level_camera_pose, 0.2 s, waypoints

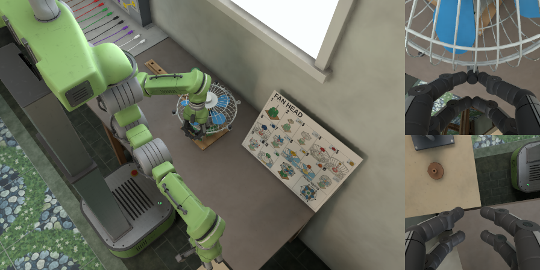R 10 1082 263, 0 100 0, -55 0 84, 20, tips 19 -18 146, 18 18 147, -18 19 147, -18 -18 147. L -29 1164 741, -6 98 -20, 95 -1 -31, 12, tips 19 13 147, 18 -14 146, -18 -7 144, -18 7 144. Base. Camera 1350, 0 84 54, 100 0 0
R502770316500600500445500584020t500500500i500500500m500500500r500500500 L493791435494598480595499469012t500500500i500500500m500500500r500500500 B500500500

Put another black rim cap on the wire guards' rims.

R503770316500600500445500584020t500501500m500499499r500500499 L493791435494598480595499469014t500502499i500499499m500498499r500502499
